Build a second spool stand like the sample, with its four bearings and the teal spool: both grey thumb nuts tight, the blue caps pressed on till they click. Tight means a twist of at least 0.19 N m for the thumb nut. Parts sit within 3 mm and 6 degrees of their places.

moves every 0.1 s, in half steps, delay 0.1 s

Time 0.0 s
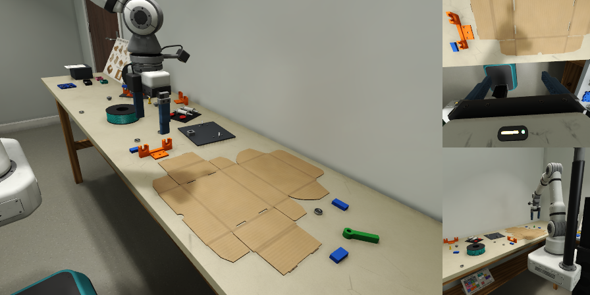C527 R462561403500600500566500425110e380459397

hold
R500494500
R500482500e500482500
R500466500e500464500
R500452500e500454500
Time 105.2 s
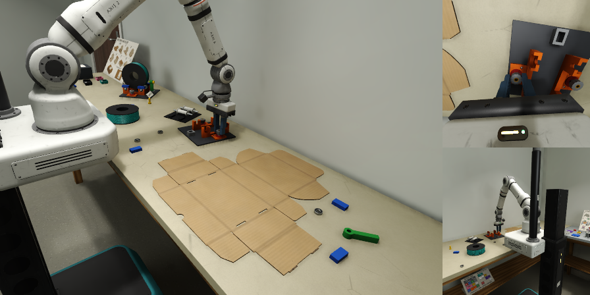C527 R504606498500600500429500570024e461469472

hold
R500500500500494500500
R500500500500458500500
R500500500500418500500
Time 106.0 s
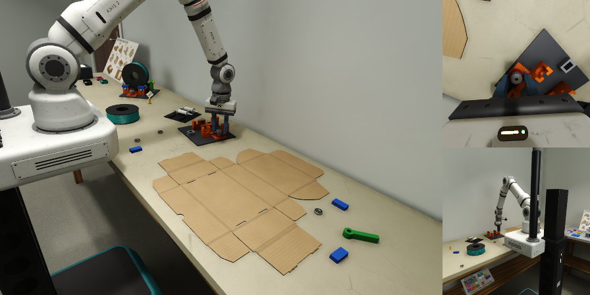C527 R504606498500600500401500511033e461469472

R500500500500392500500
R500500500500392500500
R500498500500392500500
R499500498500392500500
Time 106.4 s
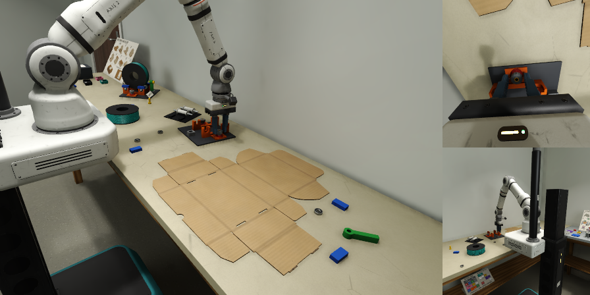C527 R504606498501600500421500438033e461469472

R500500500498392501500
R500500500498390501500
R500498500500390500500
R499500498500392500500
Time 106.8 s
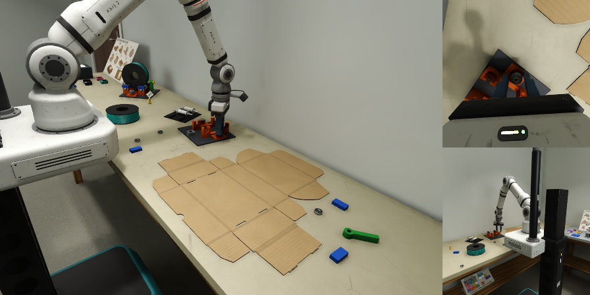C527 R504606498500600499487499401033e461469472

R499500498500392500500
R498500501498392501500
R500498500500392500500
R500498500500392500500
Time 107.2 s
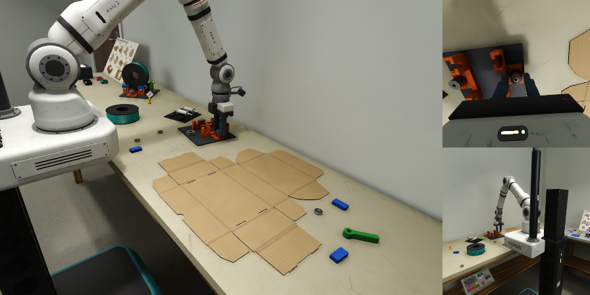C527 R504606498501600499560499420033e461469472

R500500500500392500500
R500500500498390501500
R500500500498390501500
R500500500500392500500
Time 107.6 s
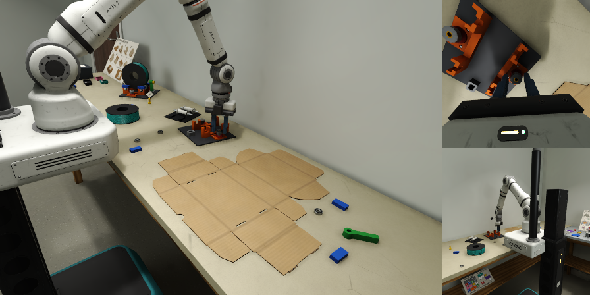C527 R504606498500600500599500485033e461469472

R500500500500392500500
R500500500500392500500
R500498500500392500500
R500498500500392500500
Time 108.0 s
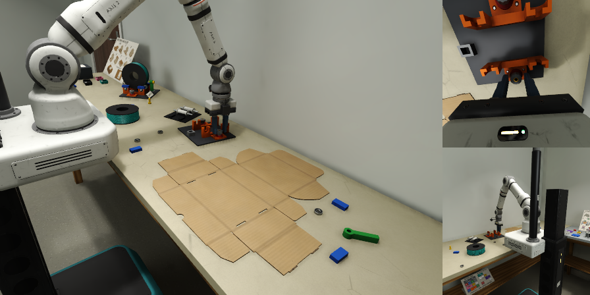C527 R504606498500600499581500558033e461469472

R500500500500390500500
R500500500500390500500
R500500500500392500500
R499498498500400500500
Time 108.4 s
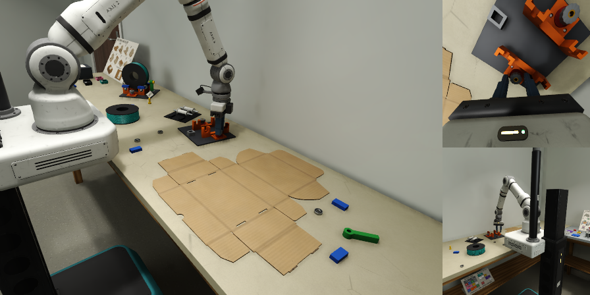C527 R504606498500600500517500599033e461469472

R499500498500434500500
R500500500
hold
R500498500500500500467
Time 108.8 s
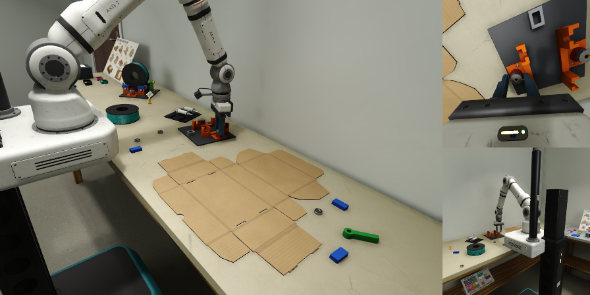C527 R504606498501600500469500595033e461469472

hold
hold
hold
hold
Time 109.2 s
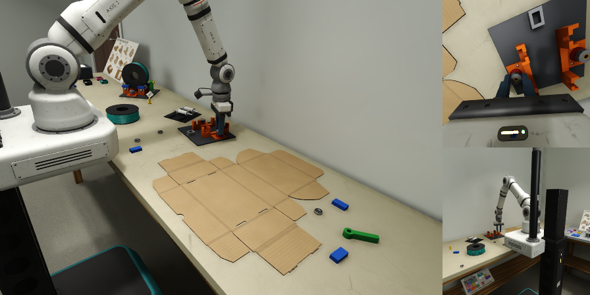C527 R504606498501600500469500595024e461469472

hold
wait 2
R500500500500544500500
R500500500500586500500
R500500500500606500500
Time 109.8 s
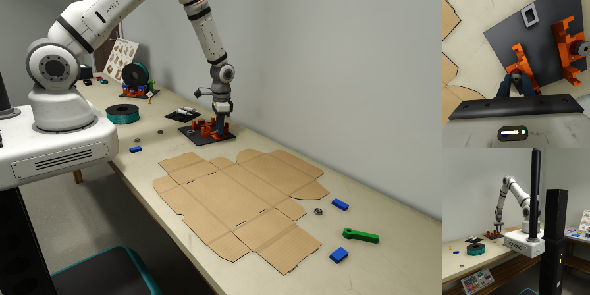C527 R504606498501600500489500599023e461469472

R500500500500608500500
R500500500500608500500
R500500500500608500500
R500500500500608500500
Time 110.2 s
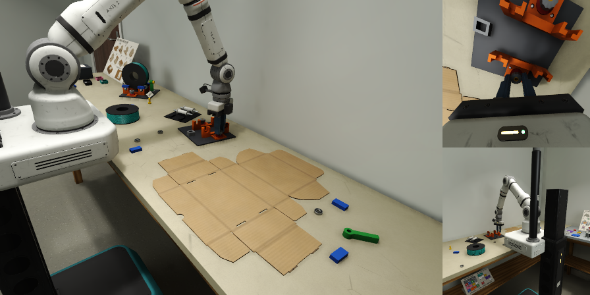C527 R504606498500600499560500580023e461469472

R500500500500610500500
R500500500500610500500
R500500500500608500500
R501500502500608500500
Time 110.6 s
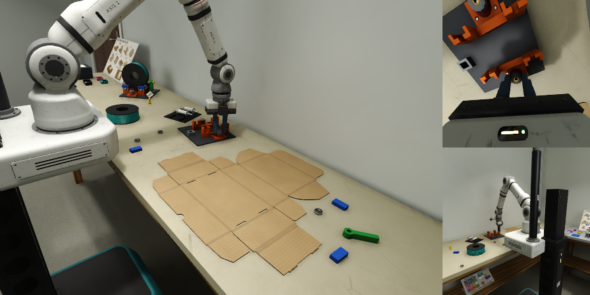C527 R504606498500600499599500514023e461469472

R501500502499608498500
R501500502499608498500
R501500502501608497500
R501500502501610497500
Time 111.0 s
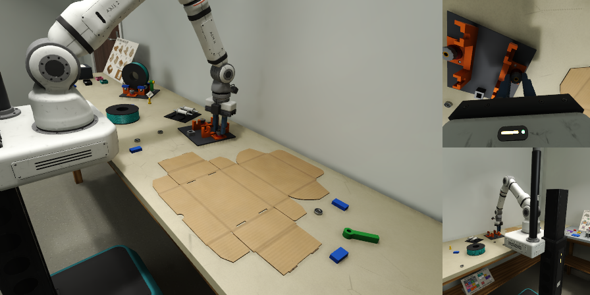C527 R504606498500600499581500442023e461469472

R501500502502610499500
R501500502500608500500
R501500502500608500500
R502500499499608498500
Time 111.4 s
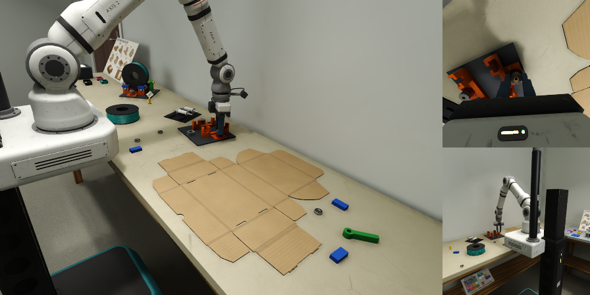C527 R504606498500600500517500402023e461469472

R502500499499608498500
R502500499499610498500
R502500499500610500500
R502500499500608500500
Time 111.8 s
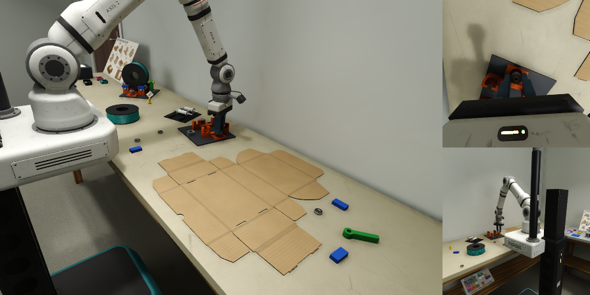C527 R504606498500600500443500418023e461469472

R502500499499608498500
R502500499499608498500
R502498499500608500500
R500498500500608500500
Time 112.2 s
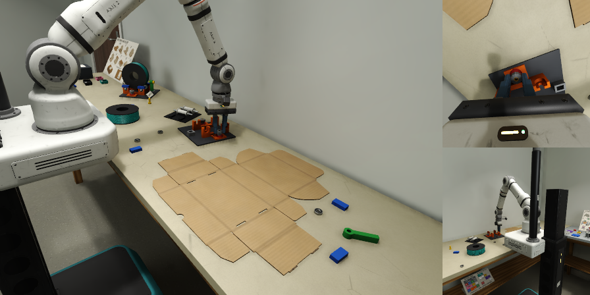C527 R504606498500600500401500490023e461469472

R500498500499610498500
R500498500499610498500
R500498500500602500500
R500498500500566500500
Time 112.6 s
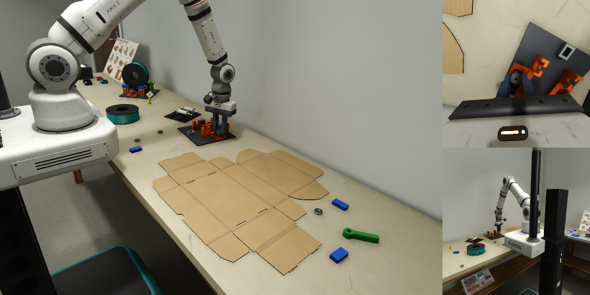C527 R504606498500600499416500554023e461469472

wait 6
R500496500
hold
hold
R500496500500500500510
hold
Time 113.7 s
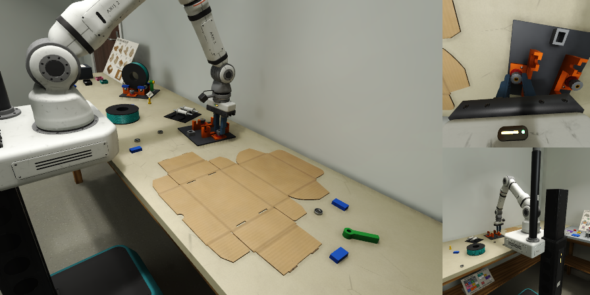C527 R504606498500600500428500570023e461469472

hold
hold
hold
hold
R497500499500478500500
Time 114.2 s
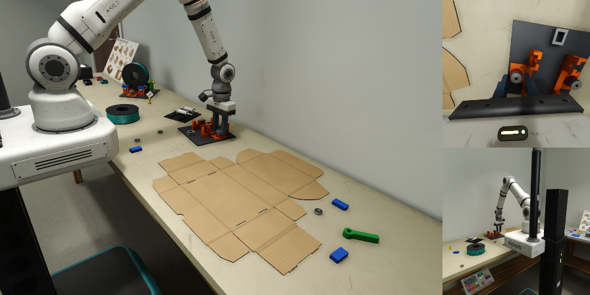C527 R504606498500600500428500570033e461469472

R497500499500436500500
R500500500500404500500
R500500500500392500500
R500500500500392500500
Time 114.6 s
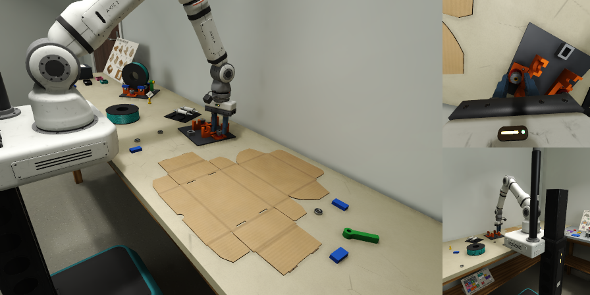C527 R504606498500600499404500529033e461469472

R500500500500392500500
R500500500500392500500
R499500498500392500500
R499498498500392500500
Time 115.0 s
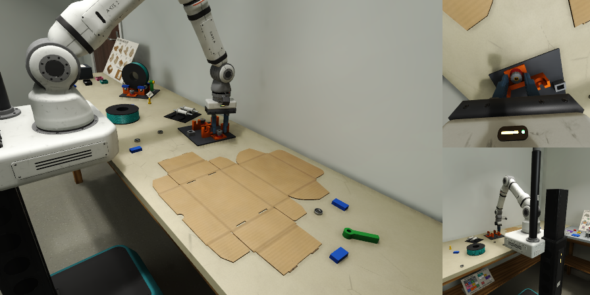C527 R504606498500600499407500463033e461469472

R500498500500392500500
R500500500500392500500
R500500500498390501500
R499500498498390501500
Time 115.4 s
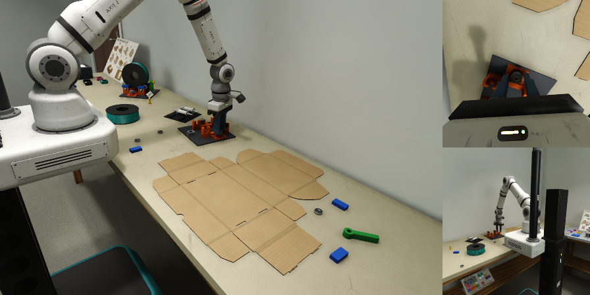C527 R504606498501600500459500409033e461469472

R500500500500392500500
R500500500500392500500
R500498500498392501500
R500498500498392501500
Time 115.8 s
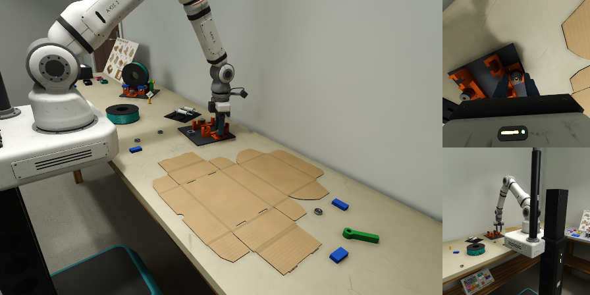C527 R504606498501600500535500406033e461469472

R500500500500392500500
R500500500500392500500
R499500498500392500500
R500500500500390500500
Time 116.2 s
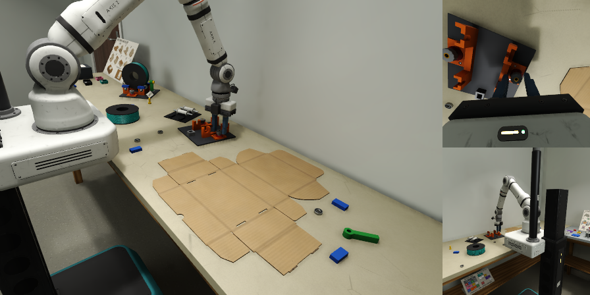C527 R504606498501600500590499457033e461469472

R500500500500390500500
R500498500498392501500
R500498500498392501500
R500500500500392500500
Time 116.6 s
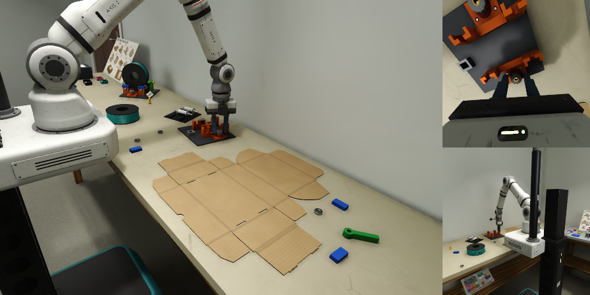C527 R504606498500600500594500533033e461469472

R500500500500392500500
R499500498500392500500
R500500500500392500500
R500500500500392500500
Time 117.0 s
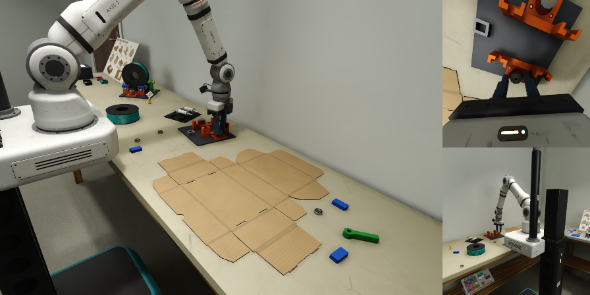C527 R504606498500600499545500589033e461469472

R500498500500392500500
R500498500500414500500
R499500498500456500500
hold
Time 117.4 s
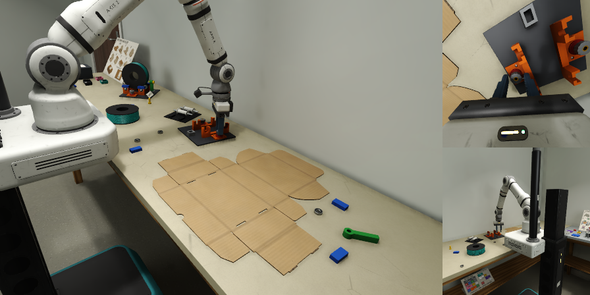C527 R504606498501600500475501597033e461469472

R500500500500498500500
R500498500500500500466
hold
hold
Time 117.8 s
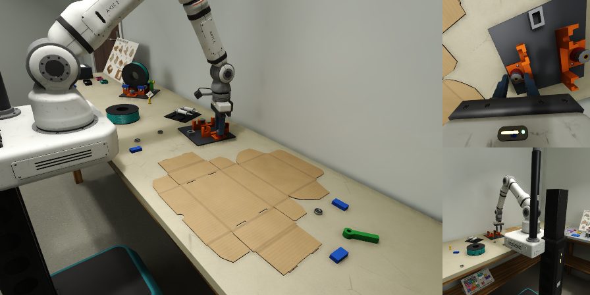C527 R504606498501600500469501595033e461469472

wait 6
R500500500
R500502500
hold
hold
R500502500500542500500
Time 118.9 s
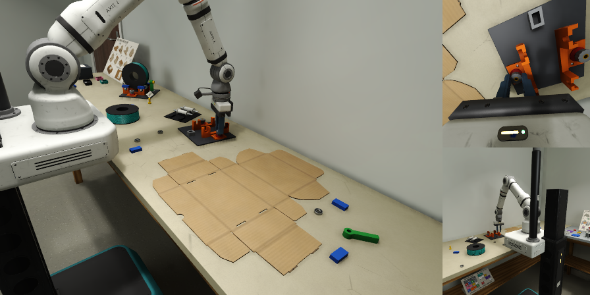C527 R504606498501600500470501595023e461469472

R500502500500586500500
R500502500500608500500
R500502500500610500500
R500502500500610500500
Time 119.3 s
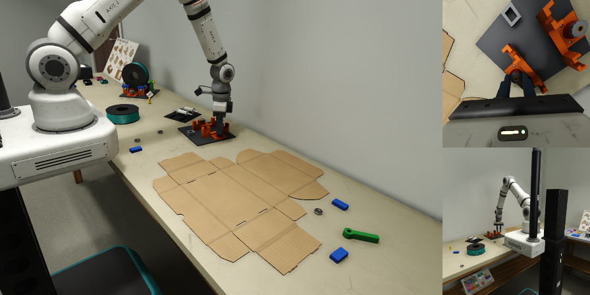C527 R504606498500600499516501599023e461469472

R500502500500610500500
R500502500502610499500
R500502500502610499500
R500502500500610500500
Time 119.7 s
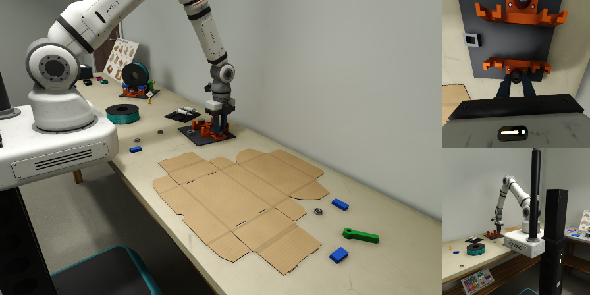C527 R504606498500600499581500559023e461469472

R500502500500608500500
R500502500500608500500
R500500500500610500500
R500500500499610498500
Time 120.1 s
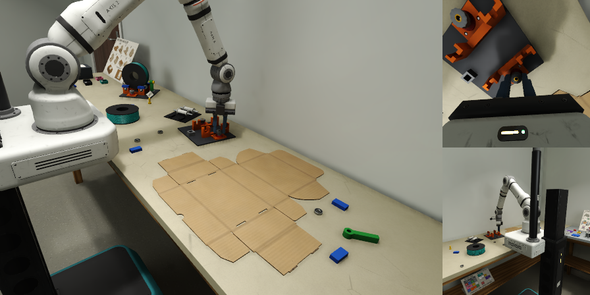C527 R504606498500600500599500487023e461469472

R500500500499610498500
R500500500499608498500
R500500500500608500500
R500500500499608498500
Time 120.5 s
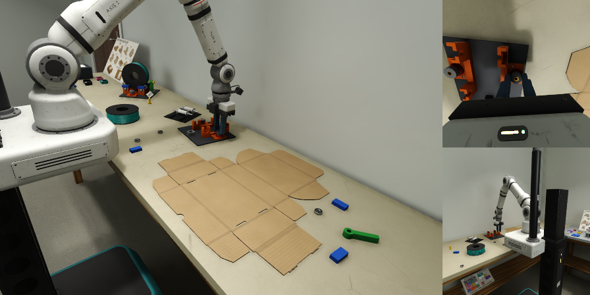C527 R504606498500600499554500416023e461469472

R500500500499610498500
R500500500499610498500
R500500500500608500500
R500500500500608500500
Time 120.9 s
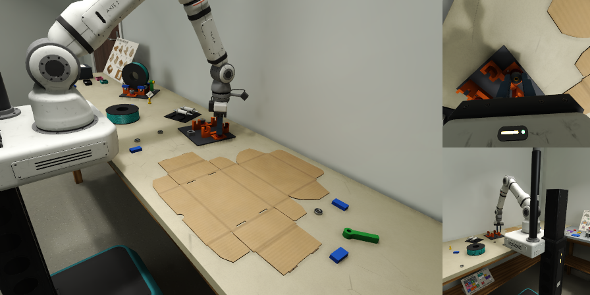C527 R504606498500600499479500402023e461469472

R500500500500608500500
R500500500500608500500
R500500500500608500500
R500500500499608498500
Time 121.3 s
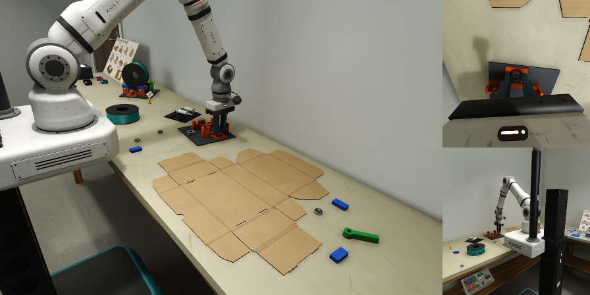C527 R504606498500600500423500436023e461469472

R500500500499608498500
R500500500500610500500
R500500500502610499500
R500500500500608500500
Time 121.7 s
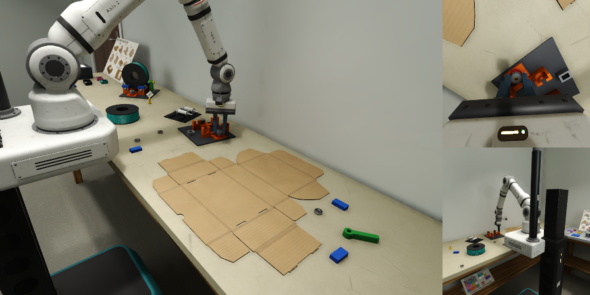C527 R504606498500600499400500508023e461469472

R500500500500600500500
R500500500500566500500
hold
hold
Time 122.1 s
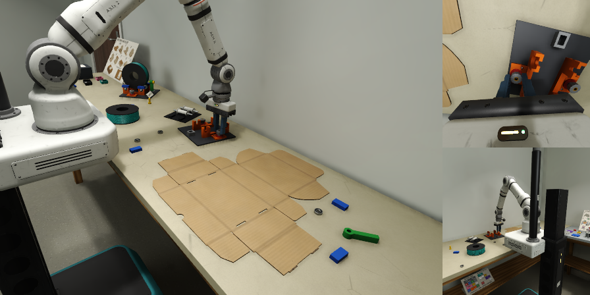C527 R504606498500600500426500568023e461469472

hold
R500500500499500498510
hold
hold
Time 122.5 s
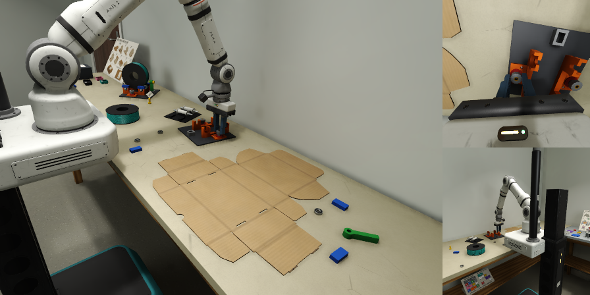C527 R504606498500600499428501569027e461469472

R500500500500500500500
R499500498500478500500
R499500498500438500500
R500498500500406500500
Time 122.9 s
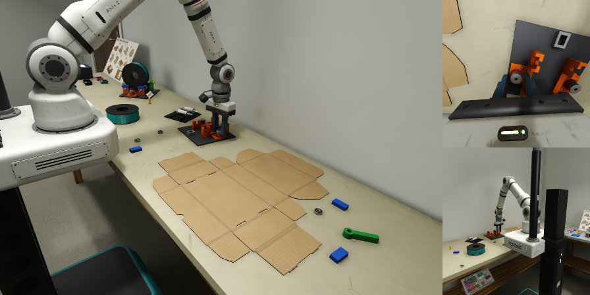C527 R504606498501600499416501554033e461469472

R500498500500396500500
R500500500500396500500
R500500500500396500500
R500500500498394501500
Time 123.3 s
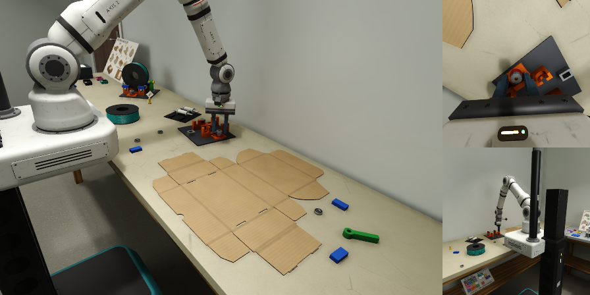C527 R504606498501600500400501493033e461469472

R500498500498394501500
R500500500501394502500
R500500500501396502500
R499500498500396500500
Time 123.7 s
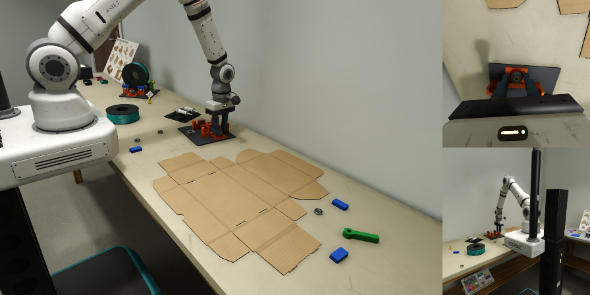C527 R504606498500600500432500426033e461469472

R500500500500394500500
R500498500500394500500
R500500500500394500500
R500500500500394500500
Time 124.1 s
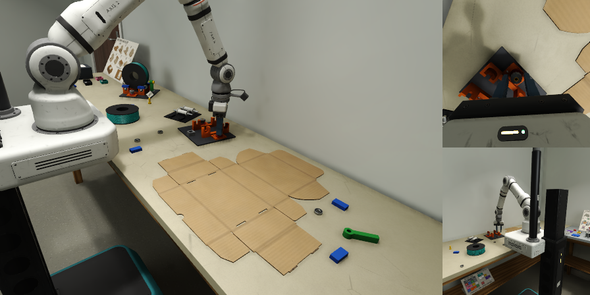C527 R504606498500600500501500400033e461469472

R500500500500396500500
R500498500500396500500
R499498498500394500500
R499500498500416500500
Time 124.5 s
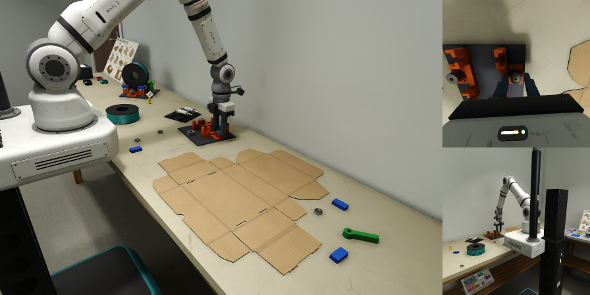C527 R504606498500600500575500434033e461469472

R500500500500458500500
hold
hold
R500500500500500500466
hold
